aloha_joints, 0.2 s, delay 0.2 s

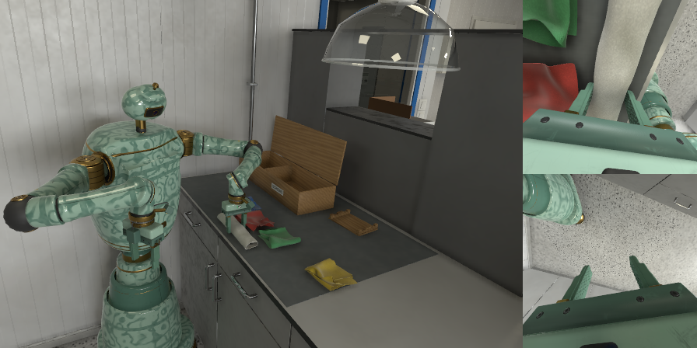R joints 96 70 -78 115 -129 124 -87, 425 -342 1040, -1 0 -100, 100 -1 -1, 68. L joints 93 40 -97 117 -129 99 16, 418 149 918, 1 -1 -100, -52 -85 0, 55. Torso joints 316. Base. Camera 1125 -976 1644, -44 83 -34, 87 49 5
[1.615, 0.706, -1.694, 2.039, -2.253, 1.721, 0.272, 0.50, 1.684, 1.213, -1.366, 2.001, -2.252, 2.166, -1.525, 0.62, 0.316, 0.000, 0.000, 0.000]

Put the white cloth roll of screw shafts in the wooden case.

[1.607, 0.701, -1.693, 2.031, -2.250, 1.716, 0.274, 0.55, 1.685, 1.213, -1.366, 2.000, -2.252, 2.166, -1.525, 0.62, 0.316, 0.000, 0.000, 0.000]
